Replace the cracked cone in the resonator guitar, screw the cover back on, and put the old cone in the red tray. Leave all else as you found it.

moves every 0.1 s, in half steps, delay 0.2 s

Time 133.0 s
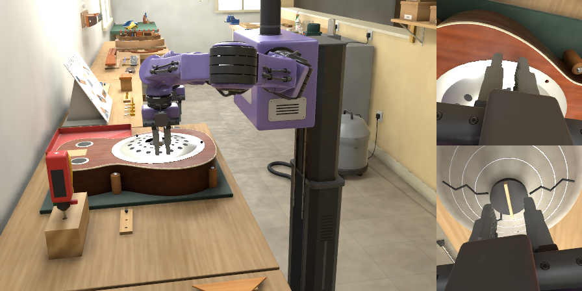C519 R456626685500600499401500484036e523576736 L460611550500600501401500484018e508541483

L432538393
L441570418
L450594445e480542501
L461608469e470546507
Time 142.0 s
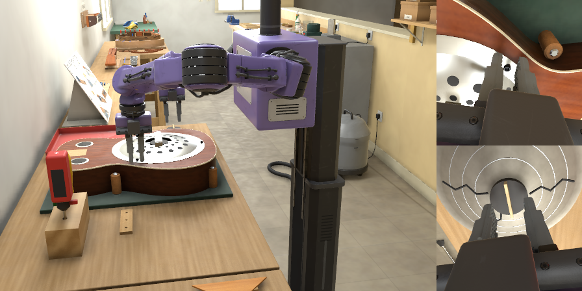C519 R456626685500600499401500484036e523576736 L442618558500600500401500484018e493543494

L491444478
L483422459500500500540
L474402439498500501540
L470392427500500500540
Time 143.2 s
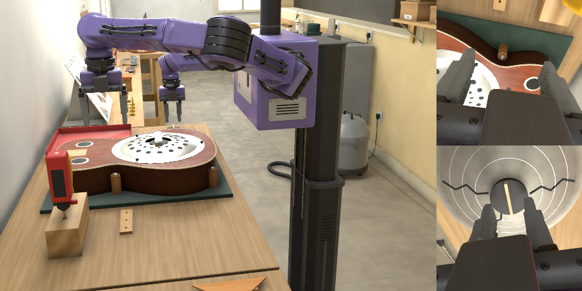C519 R456626685500600499401500484036e523576736 L428581525500600501401500484080e504530490

L442496365
L446502368
L448504376
L455504395
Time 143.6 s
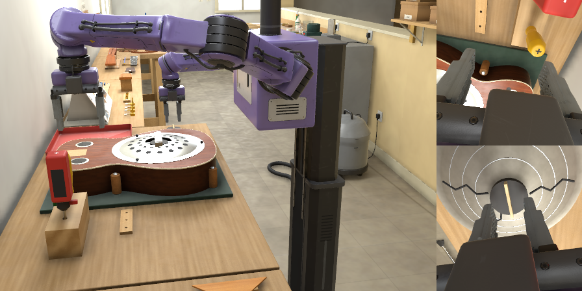C519 R456626685500600499401500484036e523576736 L420579507500600501401500484080e503529491

L467504420
L479504448
L489502474
hold
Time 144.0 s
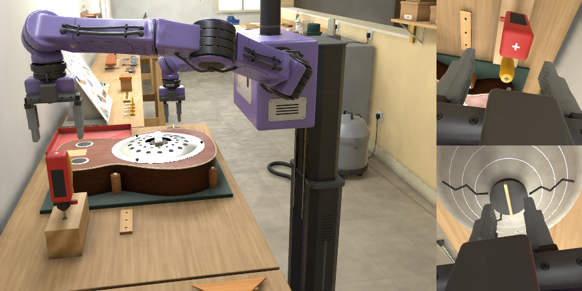C519 R456626685500600500401500484036e523576736 L413579490500600501401500484080e497531495

hold
hold
L500512500498500501500
L500526500
L500548500
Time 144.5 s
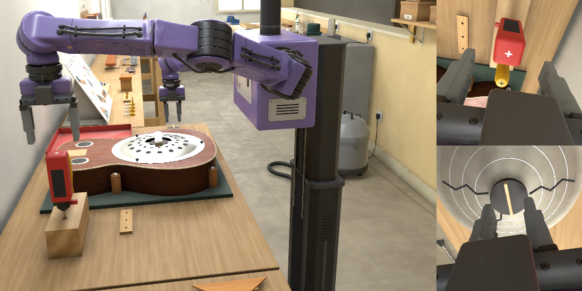C519 R456626685500600499401500484036e523576736 L412580488500600500401500484080e496532496

L500566500
L501580497
L499582498
L500570500
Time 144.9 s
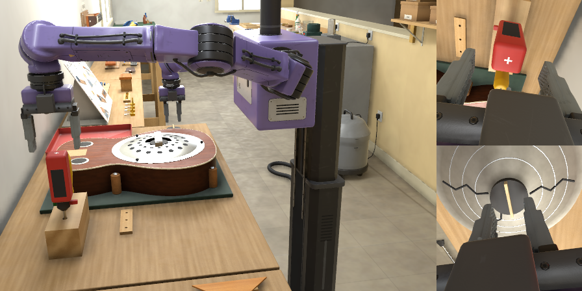C519 R456626685500600499401500484036e523576736 L412586488500600499401500484080e496534494

L500552500
L501532502
hold
hold
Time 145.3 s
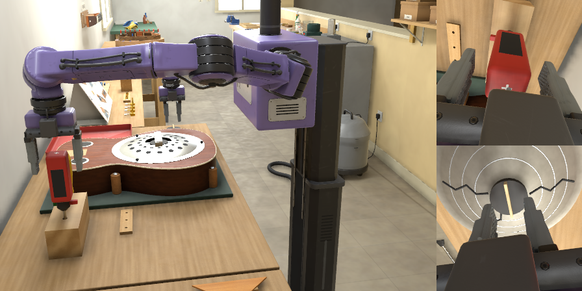C519 R456626685500600499401500484036e523576736 L412598488500600500401500484080e496539492

hold
hold
L500500500500500500460
L500500500500500500460
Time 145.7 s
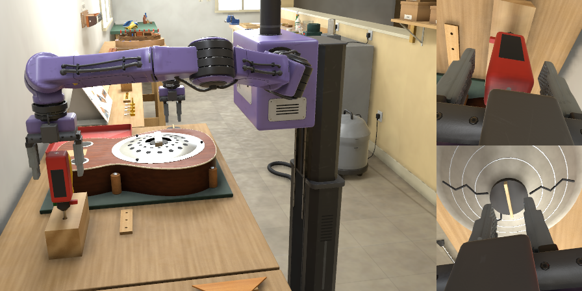C519 R456626685500600499401500484036e523576736 L412600488500600500401500484080e496540492

L500500500500500500460
L500500500500500500490
L500500500500500500490
L502500499500500500490
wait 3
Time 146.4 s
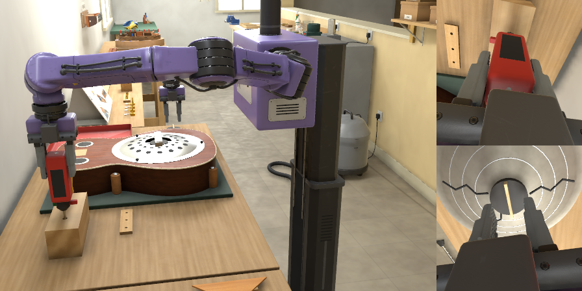C519 R456626685500600499401500484036e523576736 L412600488500600500401500484046e496540492

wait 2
L500488500
L500470500
L500438500
L502410499
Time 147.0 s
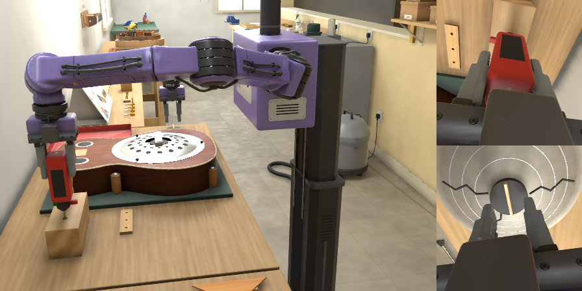C519 R456626685500600499401500484036e523576736 L412599488500600500401500484046e497540492

L507388501
L513382502
L522380516
L530386531
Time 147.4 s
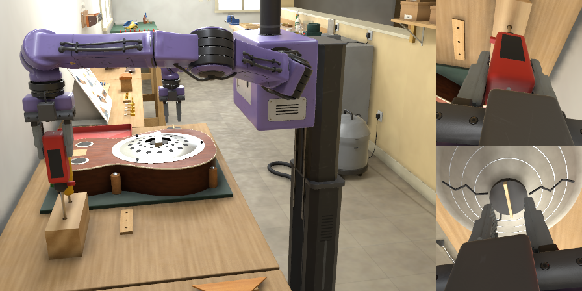C519 R456626685500600500401500484036e523576736 L413586488500600500401500484046e497535494

L535404565
L534430598
L529460627
L523482642e506488503
